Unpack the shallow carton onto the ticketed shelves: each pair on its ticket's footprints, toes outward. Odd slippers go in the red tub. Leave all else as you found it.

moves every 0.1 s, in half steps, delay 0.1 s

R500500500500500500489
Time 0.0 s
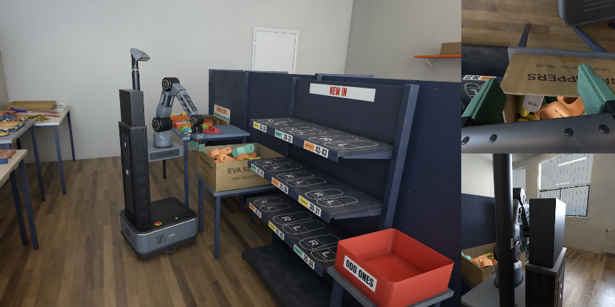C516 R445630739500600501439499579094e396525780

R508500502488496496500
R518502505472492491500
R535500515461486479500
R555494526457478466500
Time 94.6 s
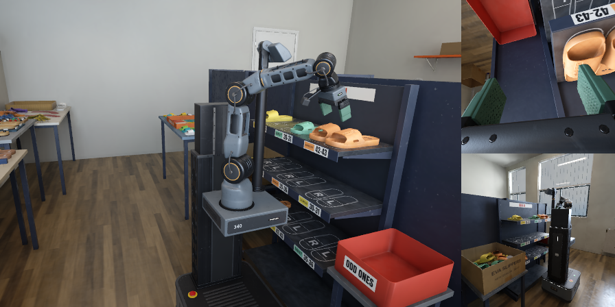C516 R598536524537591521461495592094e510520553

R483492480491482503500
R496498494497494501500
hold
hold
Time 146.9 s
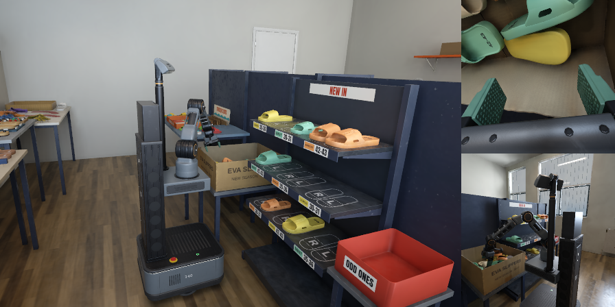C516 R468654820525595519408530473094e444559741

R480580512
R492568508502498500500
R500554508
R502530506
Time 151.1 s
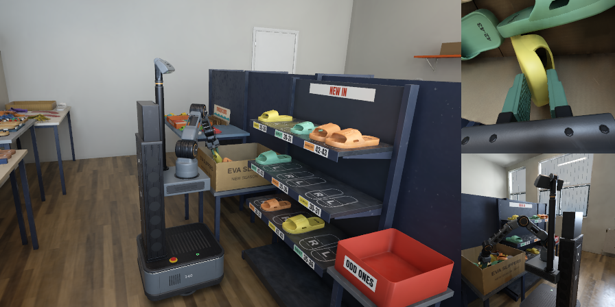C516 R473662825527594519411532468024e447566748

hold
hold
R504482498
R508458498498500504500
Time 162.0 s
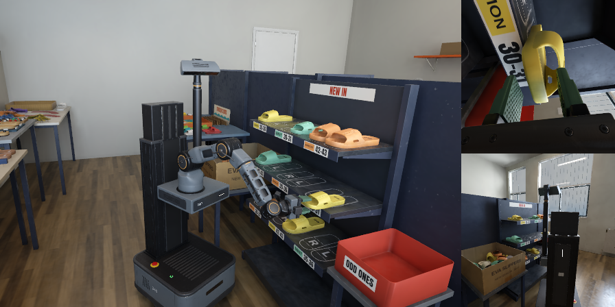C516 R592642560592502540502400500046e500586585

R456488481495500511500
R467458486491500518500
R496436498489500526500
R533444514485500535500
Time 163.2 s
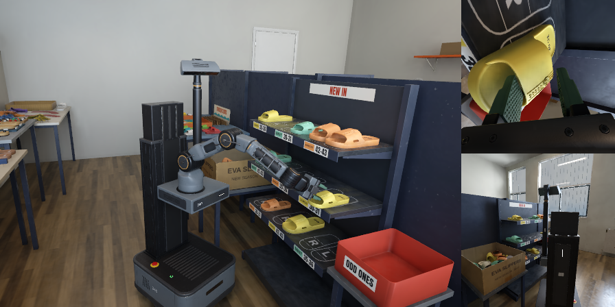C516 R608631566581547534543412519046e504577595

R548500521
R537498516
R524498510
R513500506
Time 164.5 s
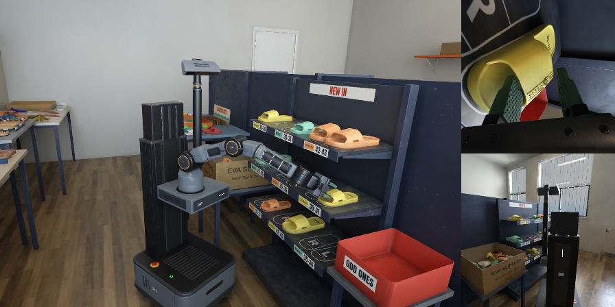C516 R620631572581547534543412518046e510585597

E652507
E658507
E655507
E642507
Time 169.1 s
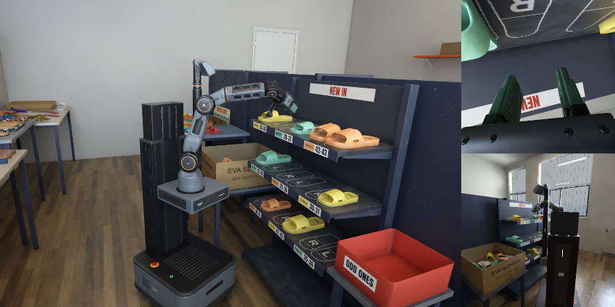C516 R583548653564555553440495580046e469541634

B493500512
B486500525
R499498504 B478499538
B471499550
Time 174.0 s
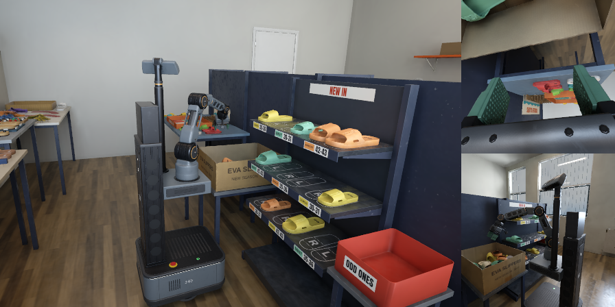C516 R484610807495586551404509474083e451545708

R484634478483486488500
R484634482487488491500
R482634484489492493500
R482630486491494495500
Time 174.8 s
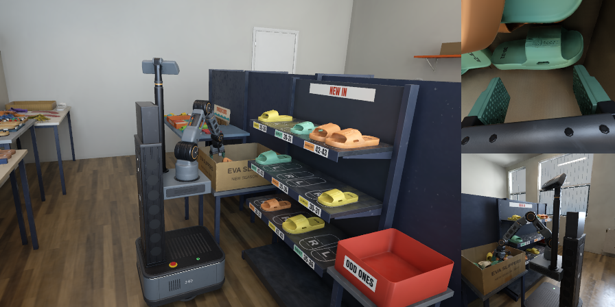C516 R477666799500594534410515459083e456558727

R498532504
hold
hold
R500498500498500500500
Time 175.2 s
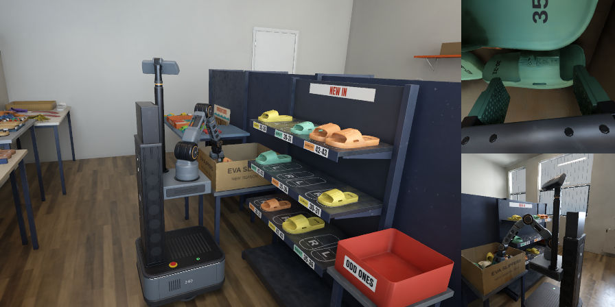C516 R477674800500594534410515459083e457563732

hold
R500500500
R502504500
R502522502
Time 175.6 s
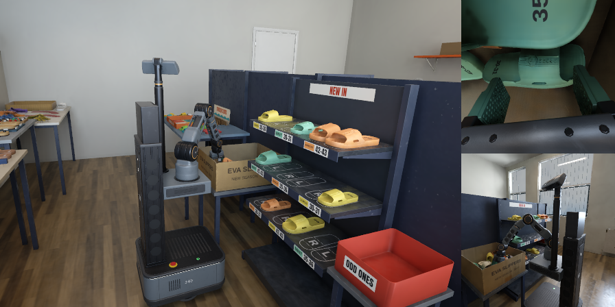C516 R477674800500594533410514459083e457563732

R504540504
R503544508
R503538510502498500500
R501532508
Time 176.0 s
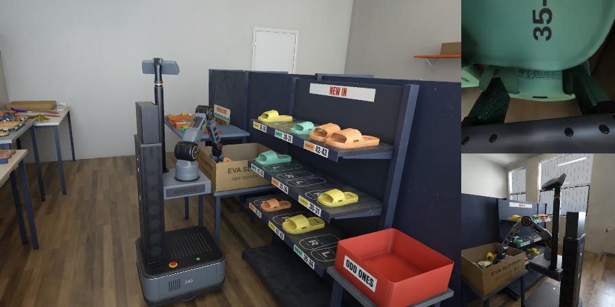C516 R477681801500594533410514459083e459568735

R501524508
R499514506
hold
hold
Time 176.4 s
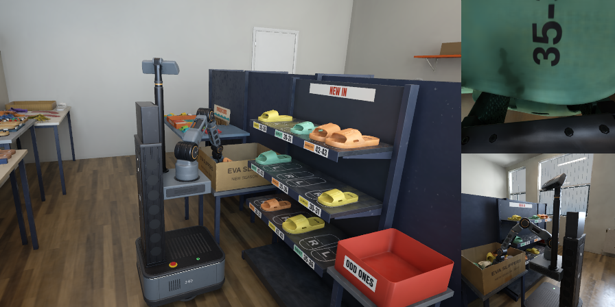C516 R477687802500594534410514459083e460572738

R500498500500500500460
R500498500500500500460
R500498500500500500460
hold
R500500498500500500460
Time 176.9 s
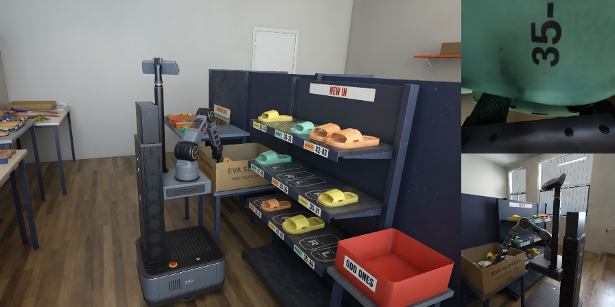C516 R477686803500594534410515459075e460572738

R500500500500500500460
R502498500500500500490
R504478500500500500490
R508454501500502498490
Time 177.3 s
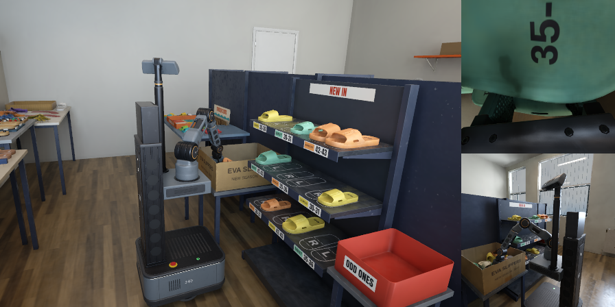C516 R477686802499594533410514458064e460571738

R508434499
R508430499500500500500
R506454499
hold
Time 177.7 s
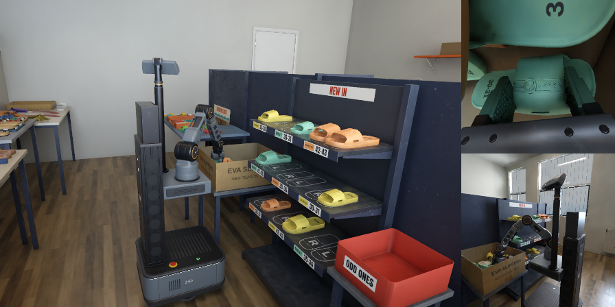C516 R479674802500594533410514459063e458564732

hold
hold
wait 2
E494499
E475496
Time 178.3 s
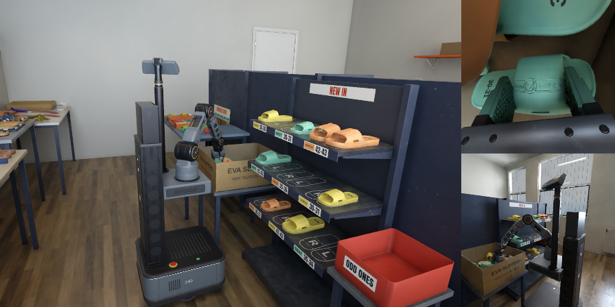C516 R479672802500594533410514459063e458563732

R500498500 E447492
E415488
E386484
E363481
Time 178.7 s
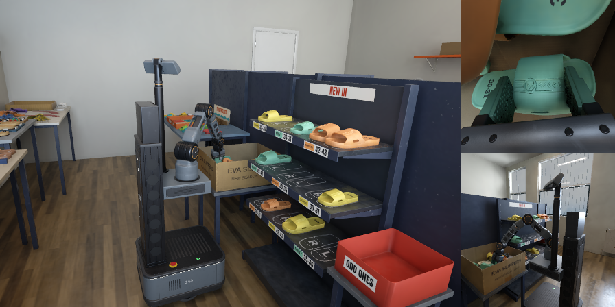C516 R479672802500594533410514459063e458563732

E348478
E341477
E345478
E358480
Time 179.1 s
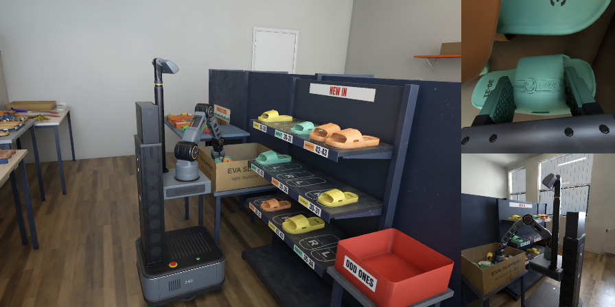C516 R479672802500594533410514459063e458563732

E379483
E408487
E441491
hold
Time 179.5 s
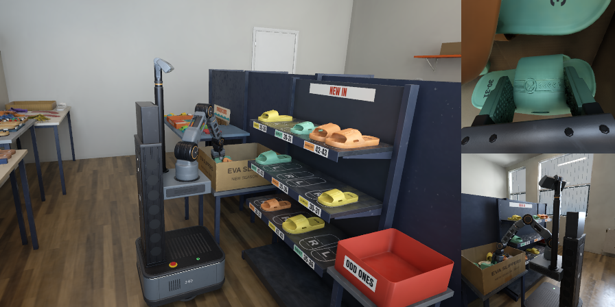C516 R479672802500594533410514459063e458563732

hold
hold
hold
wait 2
R502470500
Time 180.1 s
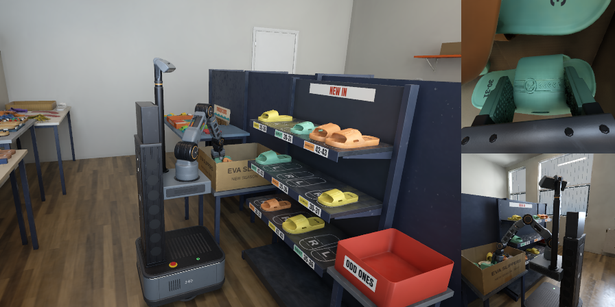C516 R479672802500594533410514459063e458563732

R506436502
R512406504502500500500
R520390504
R528374500502502500500
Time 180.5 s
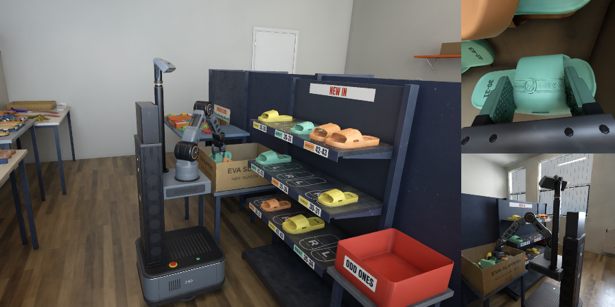C516 R480660803500594534410514459063e457558726

R534368496502504498500
R542370488504508496500
R552374480506510494500
R564380468508514494500
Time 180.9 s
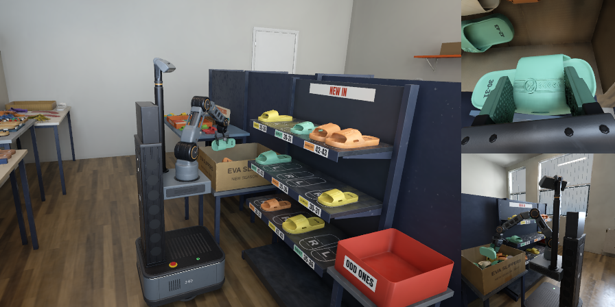C516 R487632802502593536409516462063e454550715

R572386460508516492500
R576392452510518490500
R578398446510520488500
R576400438510522486500
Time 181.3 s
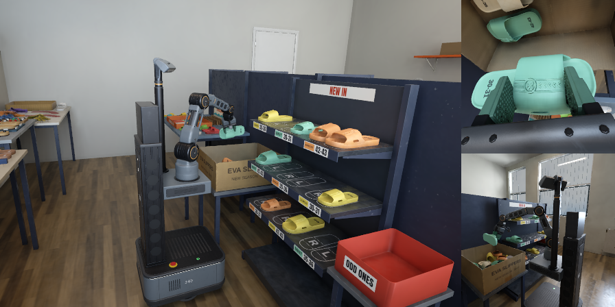C516 R502607794511591541406524474063e453544703

R574402430510524486500
R570404424510524486500
R566406418510524484500
R558406414510524484500
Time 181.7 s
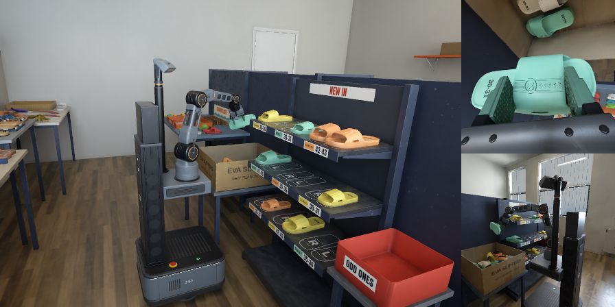C516 R518586779527585544406534492063e450541693

R550406408508524484500
R544408402508524484500
R538410398506526484500
R528414392504526484500
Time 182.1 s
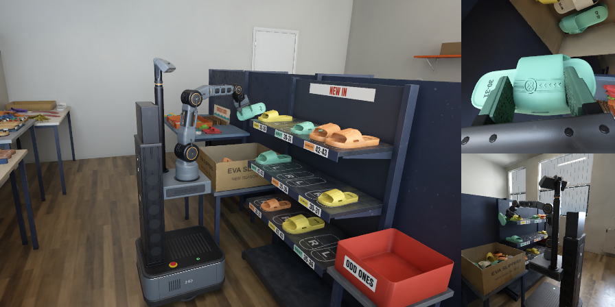C516 R530566759545578543411545511063e443539683

R520420388500526484500
R512430378494526484500
R506444370488526486500
R496462364478524490500
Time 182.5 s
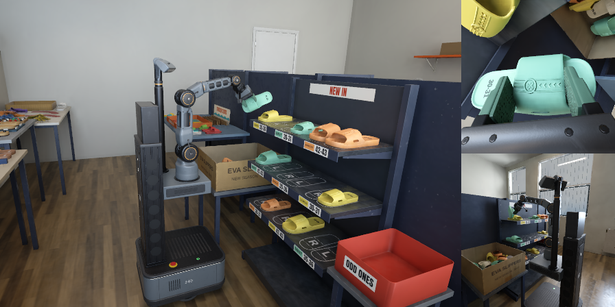C516 R534549735561572533421555528063e435538676

R488478360468522496500
R482496358460522500500
R478508358454522504500
R474516360448520508500
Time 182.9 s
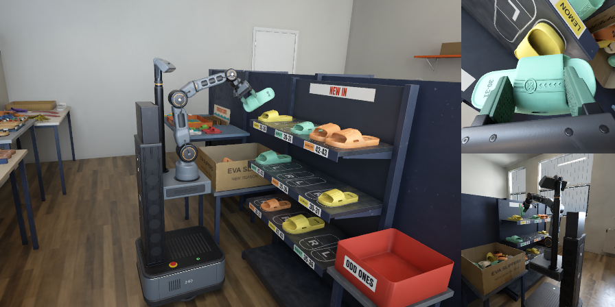C516 R532543705568573507428564527063e425539673

R476518362442518512500
R480520364438514514500
R484520368434510516500
R490518374428504518500
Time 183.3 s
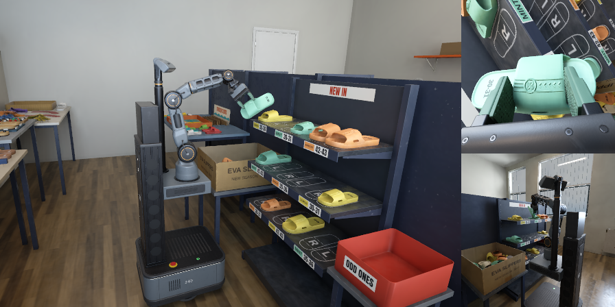C516 R527546675561573469426566509063e419541674

R498516384424498520500
R506518396424492526500
R514518410424490532500
R528522430428486534500
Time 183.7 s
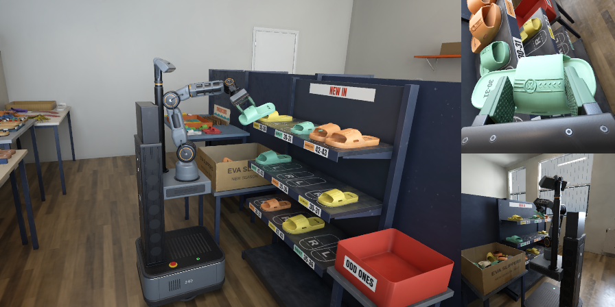C516 R526550649552555435417551476063e417541677

R540524452438486534500
R546524478458488524500
R546522500478492514500
R530514508
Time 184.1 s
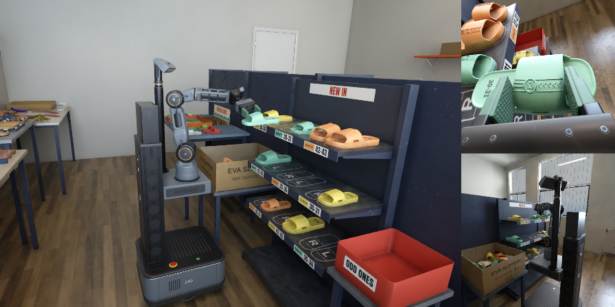C516 R533554638549534420413516454063e424539678

hold
hold
hold
R522504510498500500500
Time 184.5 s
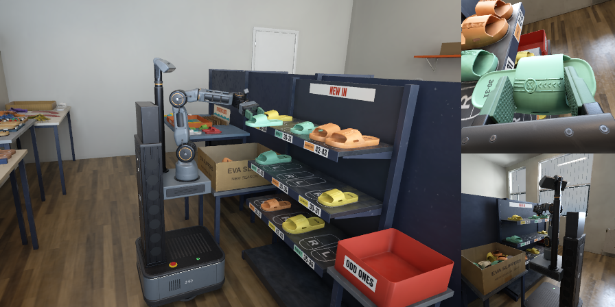C516 R536556639550532419413512452063e427539678

R546508520
R566512530
R574510534500500500500
R580512536
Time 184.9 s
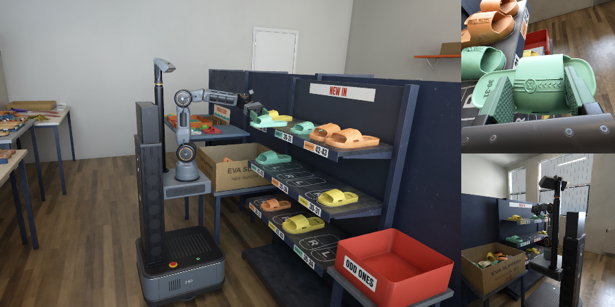C516 R545557643549532419413512452063e436538678

R582514536
R572512534498500500500
R560510528
R546512520500500500500
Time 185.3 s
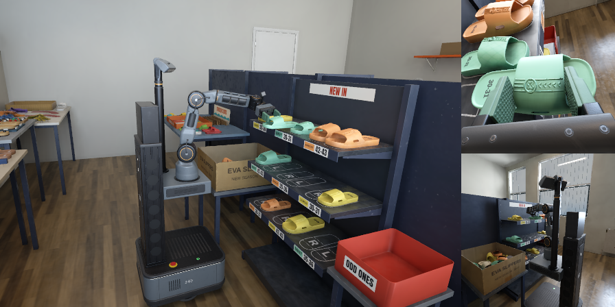C516 R562560650549532419413511452063e454540680

R534514514
R522512510
R514508506500500500520
hold
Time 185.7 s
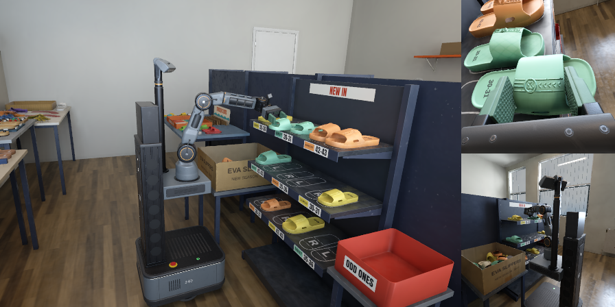C516 R570563654548532419413511452063e462542682

hold
hold
R500500500
hold
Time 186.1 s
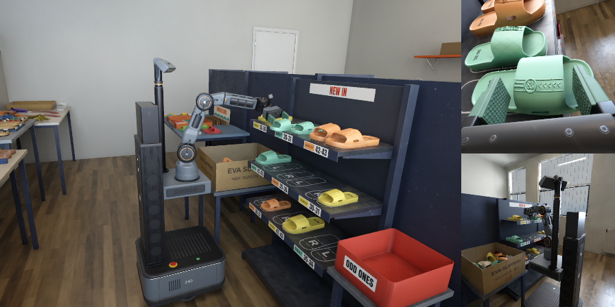C516 R570563654548532418413511453083e463543682

R500500500502498500500
R500498500516492502500
R500496500532484506500
R500494500546478508500
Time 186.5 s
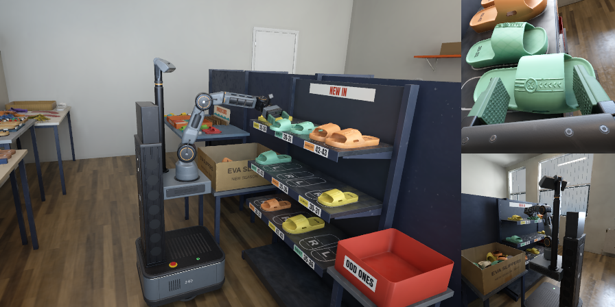C516 R570563654551539423414514450083e462542681

R500492500552474508500
R500490500556474506500
R500488500556474504500
R500490500556476500500
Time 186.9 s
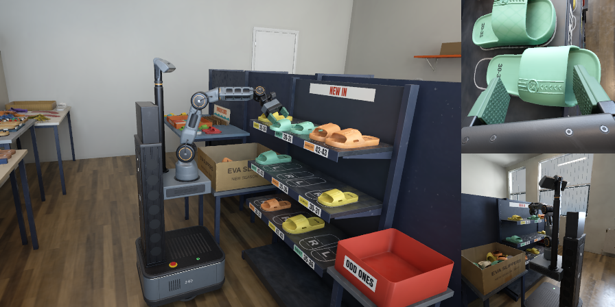C516 R570561654560566454423531444083e457541678

R500492498558480496500
R500492494560482492500
R502494492560482490500
R500494490560484486500
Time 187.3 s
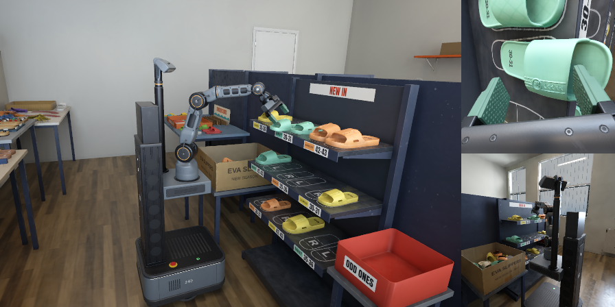C516 R570559653567574495433557453083e457541674

R500496488558486484500
R504498490548490482500
R514500496536494484500
R530500508520496490500
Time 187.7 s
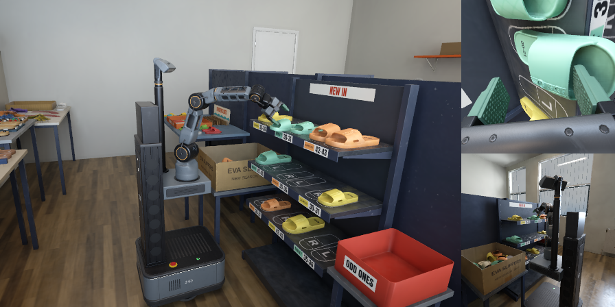C516 R571558650574561527445579474083e457541670

R548500518
R556500526500500500500
R554500526
R544498520
